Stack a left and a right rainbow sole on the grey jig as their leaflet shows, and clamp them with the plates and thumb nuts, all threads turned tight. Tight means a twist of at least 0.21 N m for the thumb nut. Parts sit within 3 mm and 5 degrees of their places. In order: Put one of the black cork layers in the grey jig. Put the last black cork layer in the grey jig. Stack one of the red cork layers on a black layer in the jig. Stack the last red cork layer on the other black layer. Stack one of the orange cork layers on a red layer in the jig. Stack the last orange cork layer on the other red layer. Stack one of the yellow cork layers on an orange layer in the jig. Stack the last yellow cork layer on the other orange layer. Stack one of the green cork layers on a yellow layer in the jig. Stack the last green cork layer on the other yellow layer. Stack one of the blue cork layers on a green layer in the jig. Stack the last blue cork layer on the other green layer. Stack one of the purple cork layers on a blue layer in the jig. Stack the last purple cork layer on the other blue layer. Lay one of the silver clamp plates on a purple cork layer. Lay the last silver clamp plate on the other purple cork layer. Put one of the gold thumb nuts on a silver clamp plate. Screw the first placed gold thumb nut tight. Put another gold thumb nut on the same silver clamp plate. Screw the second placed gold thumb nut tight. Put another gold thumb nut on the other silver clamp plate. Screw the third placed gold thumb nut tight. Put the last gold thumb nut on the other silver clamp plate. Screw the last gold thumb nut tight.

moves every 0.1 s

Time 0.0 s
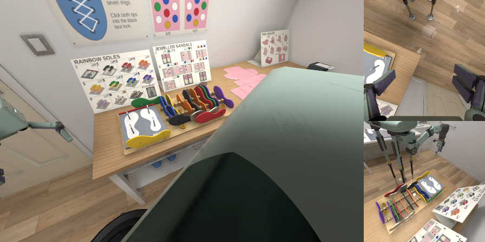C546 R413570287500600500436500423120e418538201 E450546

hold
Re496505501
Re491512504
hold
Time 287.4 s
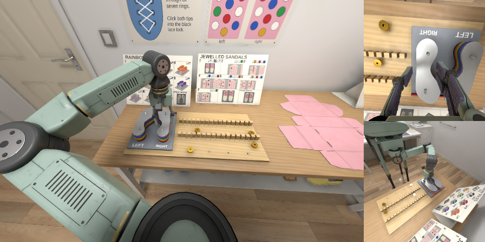C545 R481598350500600499400500496052e423555284 E503545

R515485487500470500500
R517495485500465500500e505477491
R518500484500464500500e505477489
R518500483500464500500e503488495
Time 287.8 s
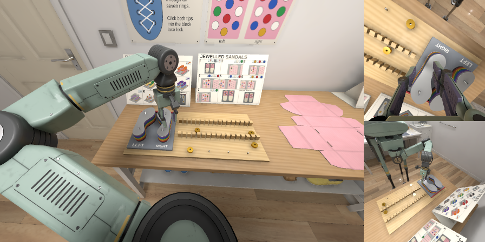C545 R488594344500600500414500449040e425545280 E503545

R518500484500463500500e501496499
R518500484500462499500e501501502
R517500484500463499500e501499501
R518500483500463500500e502499503
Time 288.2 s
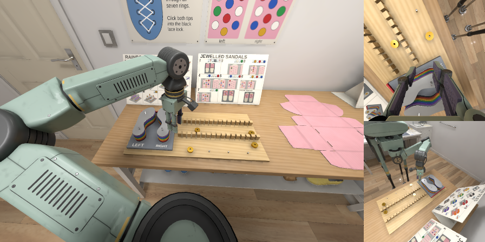C545 R496593337500600500453500412040e426544280 E503545

R518500483499463500500e502500505
R518500484499463500500e501503507
R518500484500463500500e501505509
R518502484500463500500e503501507
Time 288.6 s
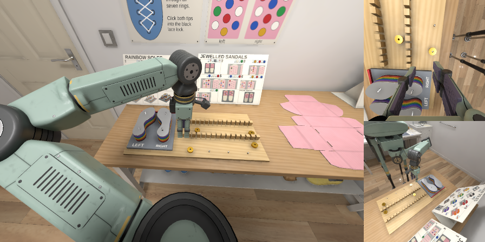C545 R503594329500600500506500400040e427544283 E503545

R518507484500463500500e503500507
R517514485500465500500e503501508
R511524490500477499500
R505531495499489499500
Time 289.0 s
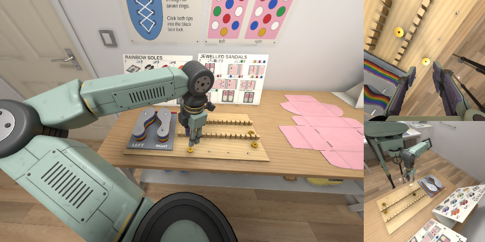C545 R510600324500600500550500413040e428544286 E503545

R501528498500496500500
R501522499500499500500
R500512500
hold
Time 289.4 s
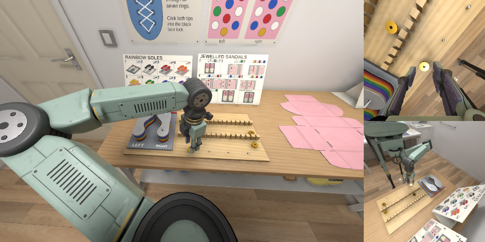C545 R510609323500600500553500415040e428547287 E503545

hold
hold
hold
R500504499500496500500
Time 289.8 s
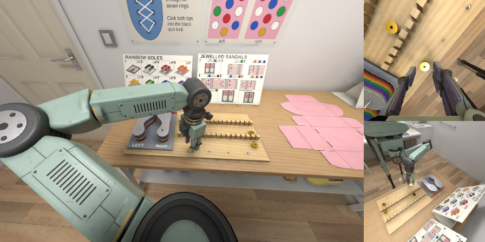C545 R510609323500600500553500415040e427547287 E503545

R499508499500493500500e497510503
R499512499500494500500e495521507
R500515500e496520507
R500515500
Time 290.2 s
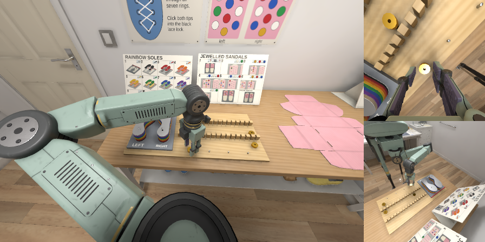C545 R510615323500600500559500419040e426553289 E503545

R500512500
R500506500
hold
hold
R500500500500500500460
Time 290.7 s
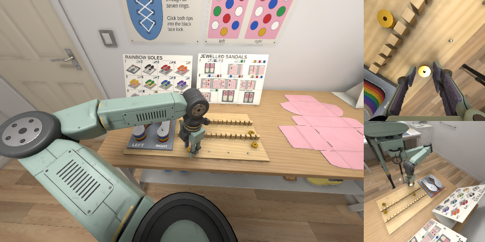C545 R510617323500600500559500419040e426555290 E503545

hold
hold
hold
hold
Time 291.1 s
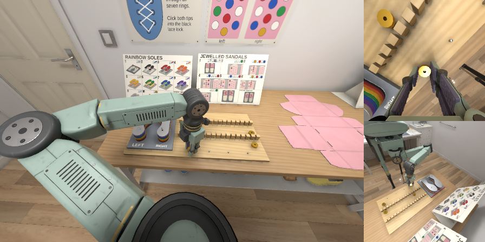C545 R510617323500600500559500419026e426555290 E503545

hold
hold
hold
hold
hold
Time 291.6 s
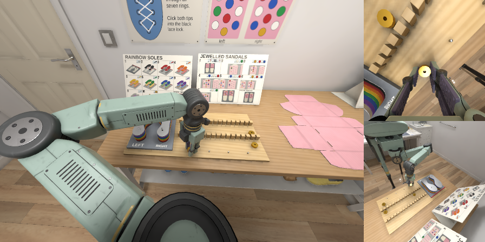C545 R510617323500600500559500419025e426555290 E503545

R500489500
R500476500
R499460500500498500500
R498451501500494500500
